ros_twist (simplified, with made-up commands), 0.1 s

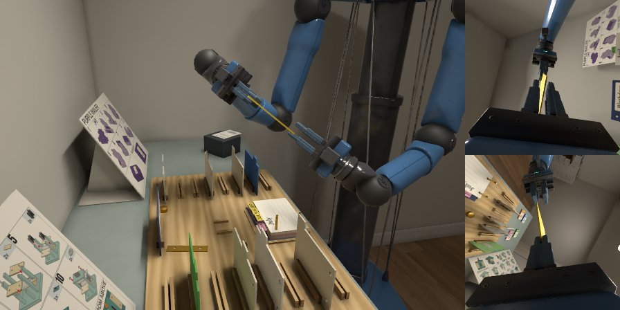R 480 -221 338, 40 86 -32, -40 48 78, 2. L 450 -118 271, 6 -85 52, 39 -46 -80, 16. Base. Camera 1171 103 489, -82 -45 -36, -49 87 1

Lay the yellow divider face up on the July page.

right_twist: {linear: {x: -0.004, y: 0.002, z: 0.002}, angular: {x: 0.00, y: 0.00, z: 0.00}}
right_gripper: {position: 0.000}
left_twist: {linear: {x: 0.007, y: -0.093, z: 0.059}, angular: {x: 0.00, y: 0.00, z: 0.00}}
left_gripper: {position: 0.016}
cmd_vel: {linear: {x: 0.000, y: 0.000}, angular: {z: 0.00}}
